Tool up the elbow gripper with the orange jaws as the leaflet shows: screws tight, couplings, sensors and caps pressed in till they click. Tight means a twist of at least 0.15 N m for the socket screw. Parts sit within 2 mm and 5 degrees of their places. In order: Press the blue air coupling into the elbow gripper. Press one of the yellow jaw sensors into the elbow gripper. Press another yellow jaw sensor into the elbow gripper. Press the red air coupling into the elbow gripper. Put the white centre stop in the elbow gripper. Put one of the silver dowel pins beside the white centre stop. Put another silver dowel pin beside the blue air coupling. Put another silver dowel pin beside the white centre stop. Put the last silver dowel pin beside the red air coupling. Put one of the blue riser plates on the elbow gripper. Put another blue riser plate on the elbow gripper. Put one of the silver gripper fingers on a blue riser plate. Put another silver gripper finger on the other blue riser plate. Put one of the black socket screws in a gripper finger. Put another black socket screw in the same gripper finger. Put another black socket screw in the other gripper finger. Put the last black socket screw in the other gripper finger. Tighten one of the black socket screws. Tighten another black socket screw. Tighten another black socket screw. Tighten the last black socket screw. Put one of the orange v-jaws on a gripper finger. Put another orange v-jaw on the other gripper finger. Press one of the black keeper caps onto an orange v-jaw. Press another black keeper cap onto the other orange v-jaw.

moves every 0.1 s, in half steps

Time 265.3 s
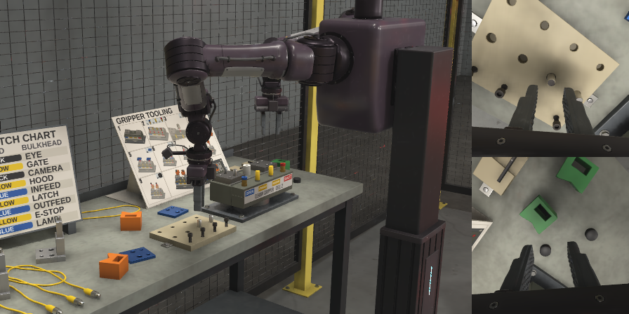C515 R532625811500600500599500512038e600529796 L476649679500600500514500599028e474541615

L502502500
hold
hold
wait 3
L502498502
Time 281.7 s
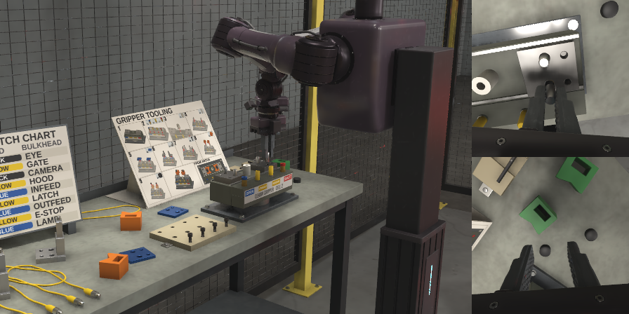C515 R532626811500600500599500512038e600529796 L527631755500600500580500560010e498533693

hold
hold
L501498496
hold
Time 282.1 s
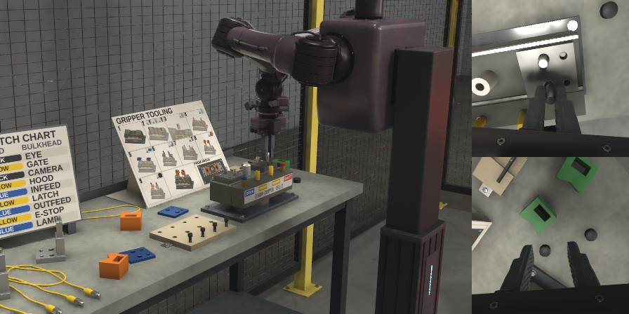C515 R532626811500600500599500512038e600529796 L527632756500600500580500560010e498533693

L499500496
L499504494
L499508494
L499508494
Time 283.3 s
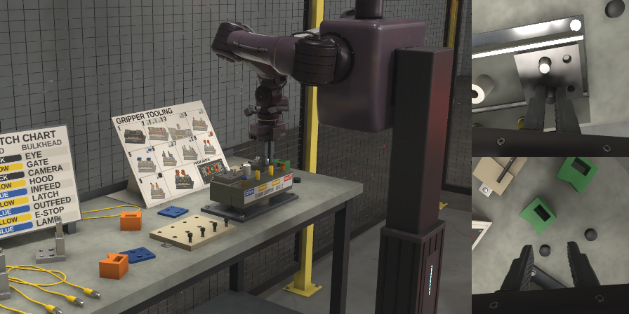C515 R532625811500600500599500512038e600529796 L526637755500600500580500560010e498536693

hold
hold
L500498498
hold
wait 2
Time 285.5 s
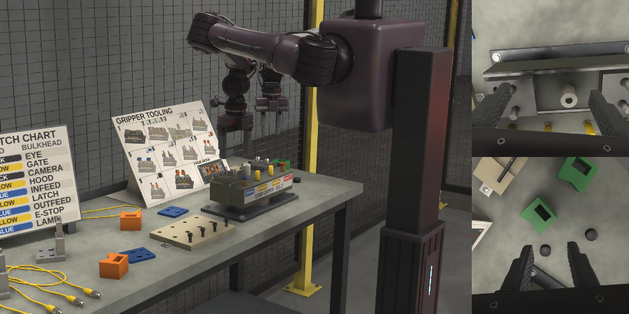C515 R532626811500600500599500512038e600529796 L501627741500600500573500568090e483529675

L397510440500484500500e466500438
L396514440500482500500e474502446
L398520442500482500500e477510450
L398532442500484500500e481520457
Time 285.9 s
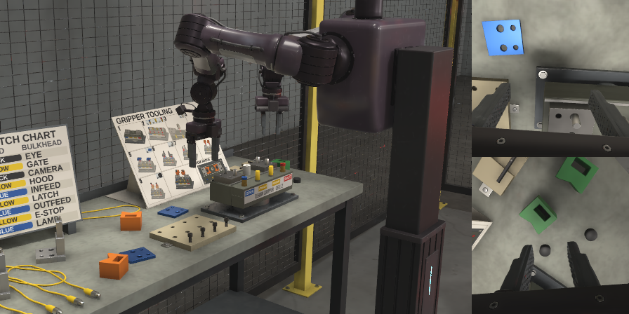C515 R532625811500600500599500512038e600529796 L478630729500600500564500577090e477530661

L405544444500486500500e488522472
L416558450500488502500e493532485
L435564463500488502500
L460566474500492500500
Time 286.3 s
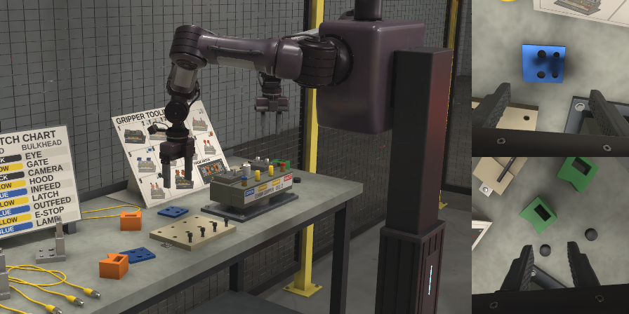C515 R532626811500600500599500512038e601530796 L457645718500600500555500584090e474536655

L478558484500494502500
L490546492
L498528498
L502512500
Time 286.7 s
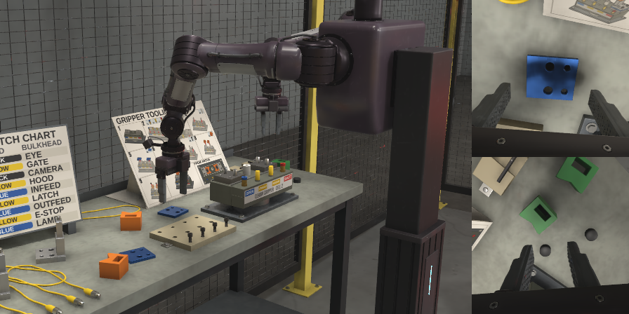C515 R532626811500600500599500512038e601530796 L455654717500600500553500585090e474543656

hold
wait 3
L501498496
hold
hold
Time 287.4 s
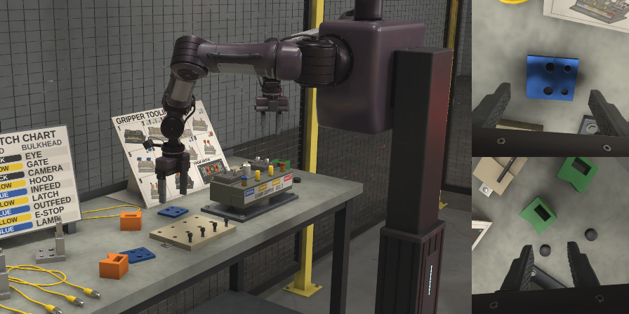C515 R532626811500600500599500512038e601530796 L455654717499600500553500585090e474543656

L502514498
L500530498500498498500
L502540498
L500540500502498500500
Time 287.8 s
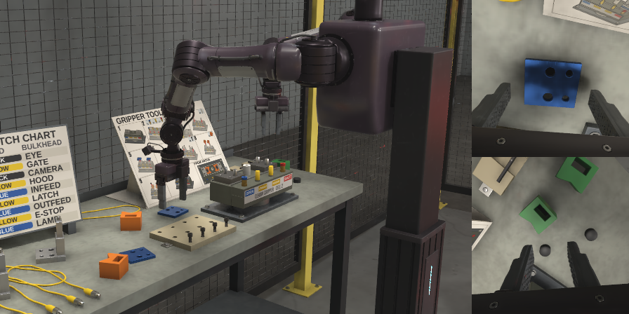C515 R532626811500600500599500512038e601530796 L455660717501600499552500585090e475547658

L502532498
L502522498
L502510498
hold
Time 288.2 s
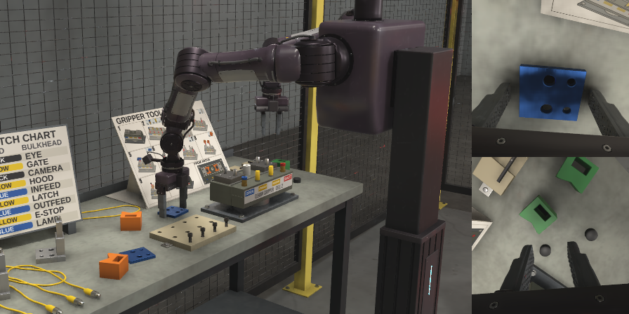C515 R532626811500600500599500512038e601530796 L455665717501600500552500585090e476550660

hold
L502498498500500500460
L502500498500500500460
L502500498500500500460
hold
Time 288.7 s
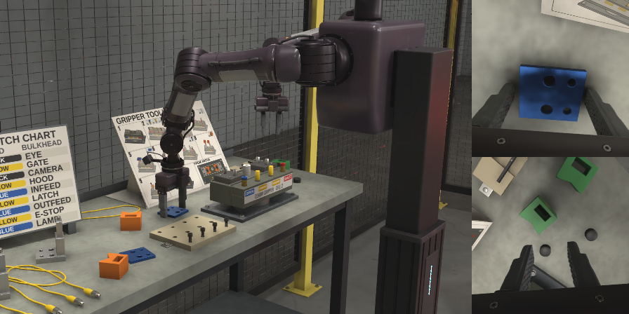C515 R532626811500600500599500512038e601530796 L455666717501600500552500585074e476551660

L502498498500500500460
L502498498500500500460
L502498498500500500490
L502498498500500500490
L502498498500500500490
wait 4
L502478498
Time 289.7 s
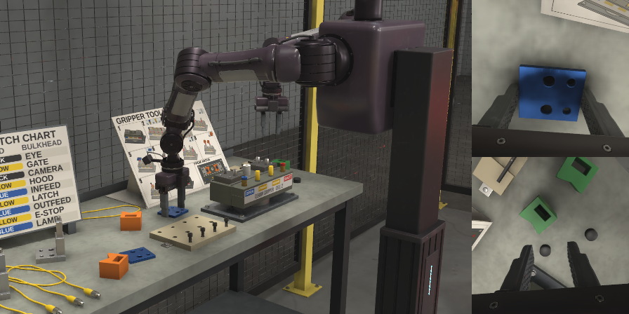C515 R532626811500600500599500512038e601530796 L455666717501600500552500585069e476551660

L504456499
L511432504
L522416510500502500500
L539406520500504500500
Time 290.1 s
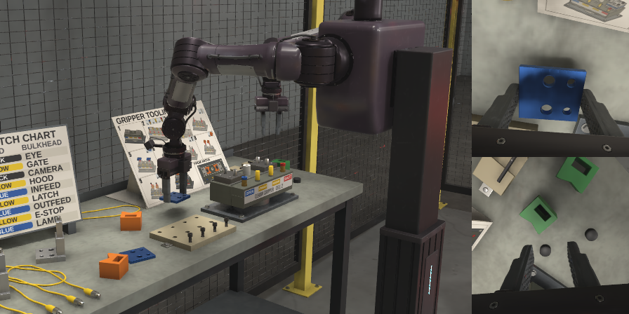C515 R532626811500600500599500512038e601530796 L457652718500600500553500585069e474542656

L558406531500504500500e507446515
L574416542500504498500e512454530
L586428549500506498500
L591444554500506500500
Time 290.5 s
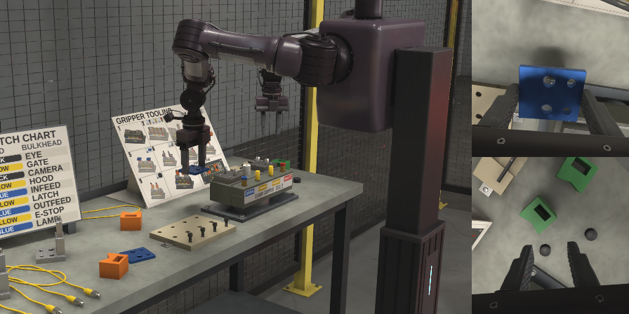C515 R532625811500600500599500512038e600529796 L473633728501600501556499583069e476532660

L596454558500504500500
L598460557500504500500
L600468557500506500500
L602474558
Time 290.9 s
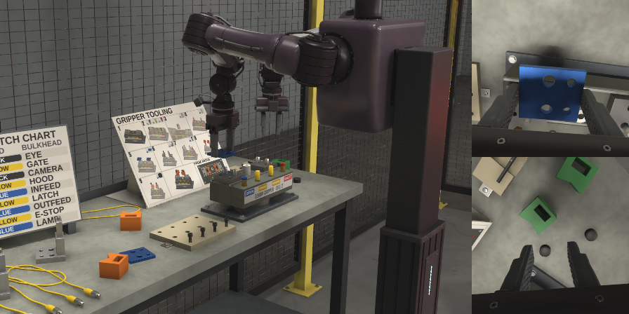C515 R532626811500600500599500512038e600529796 L494625741500600500559500581069e482529672

L602480558500504500500e550496575
L598490557500504498500e561484575
L588500551502504500500e561490567
L572514540
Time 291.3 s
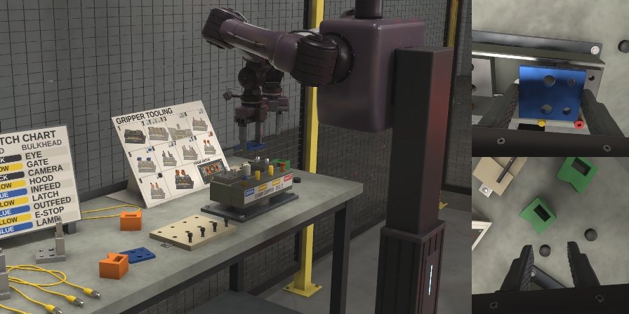C515 R532626811500600500599500512038e600529796 L516623754500600500561500579069e494527687

L553528528502502500500
L530532514
L511528504
L502514498
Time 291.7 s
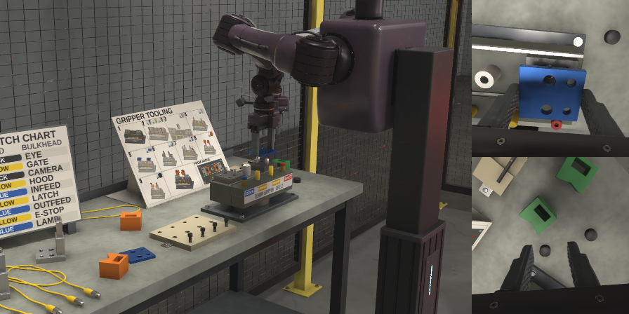C515 R532626811500600500599500512038e600529796 L523630759500600500562500579069e499532693

L502502498
hold
hold
L501498496
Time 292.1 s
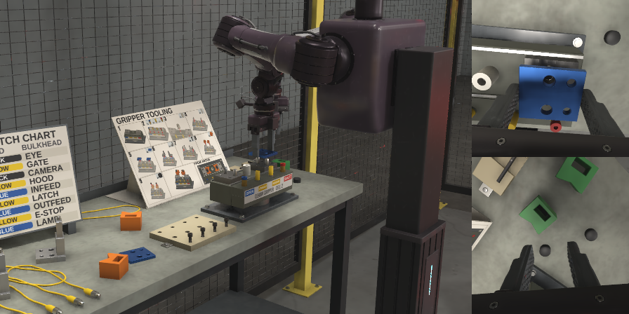C515 R532626811500600500599500512038e600530796 L523630759500600501562499579069e499532693

L499502494498500500500
L499506494
L501508496
L501508496
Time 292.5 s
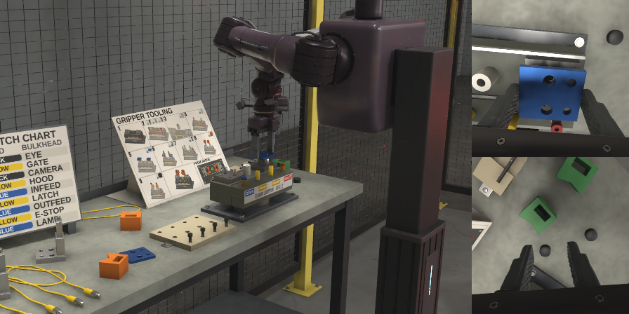C515 R532626811500600500599500512038e600530796 L523632759500600500562500579069e500533694

L499508496
L499508496
L501508496
L502508498
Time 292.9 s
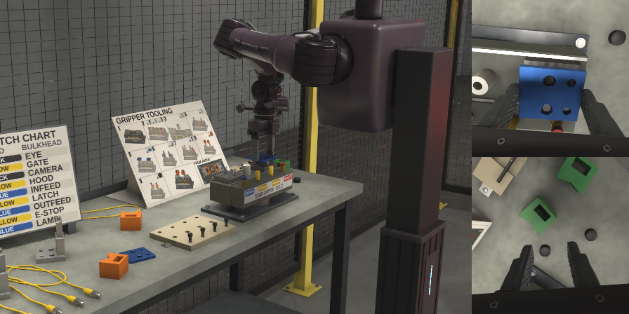C515 R532626811500600500599500512038e600530796 L523634758500600500562500579069e500534694

L500508498
L499508496
L501508496
L501508496
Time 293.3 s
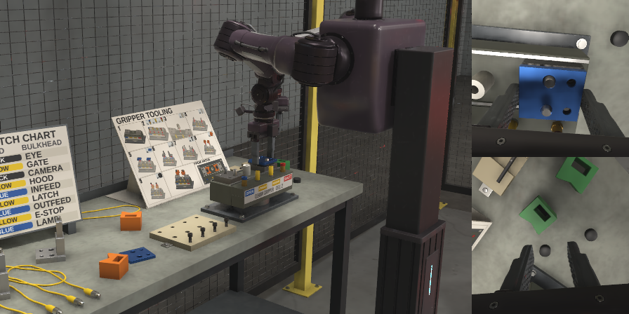C515 R532626811500600500599500512038e600530796 L523636758500600500562500579069e500536695

L502508498
L502506498
L501502496
hold
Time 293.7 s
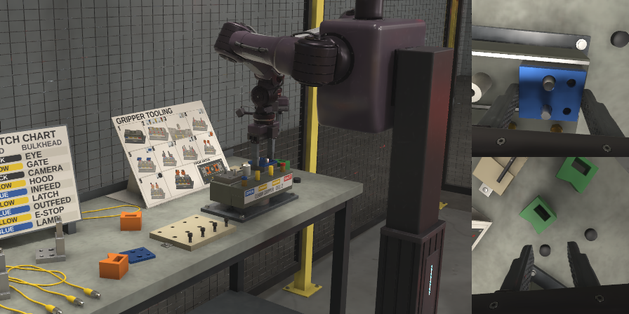C515 R532626811500600500599500512038e600529796 L523637759501600500562500579069e500536695

hold
L500498498500500500500
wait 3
L501498496500500500515
hold
hold
